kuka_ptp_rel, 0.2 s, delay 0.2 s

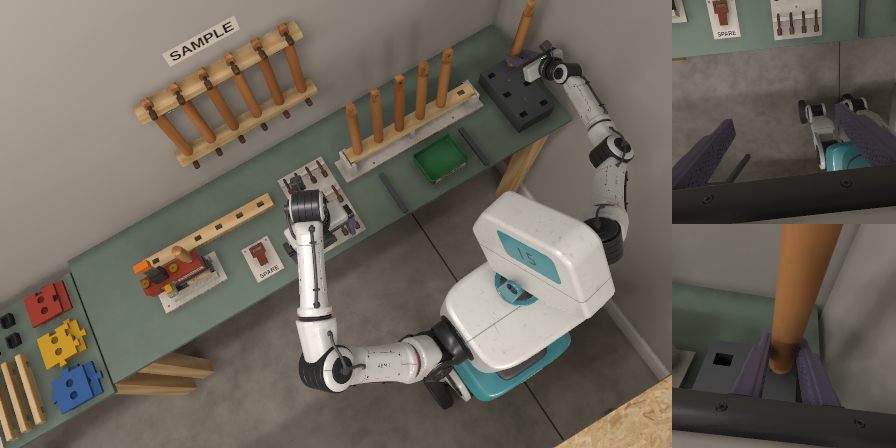R joints 53 52 -45 42 89 -31 -29, 710 -592 108, 82 -4 -58, -5 -100 0, 31. L joints -15 139 43 86 138 -107 30, 382 302 485, 0 0 -100, 0 -100 0, 128. Torso joints 388. Base. Camera 13 348 1631, 33 -8 -94, -53 -84 -12

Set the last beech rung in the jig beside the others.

R: PTP_REL {A1 2.18, A2 3.31, A3 -2.10, A4 9.06, A5 -7.65, A6 -2.57, A7 12.30}
R: GRIP(21.2)
